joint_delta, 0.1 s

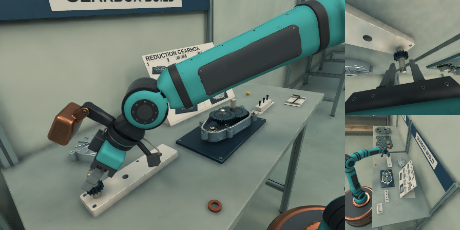R joints -45 -1 110 0 29 1, 572 504 75, 47 46 -75, -70 71 0, 38. Camera 181 633 382, 62 -66 -42, -75 -65 -8

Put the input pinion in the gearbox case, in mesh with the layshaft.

R500500499500501501462
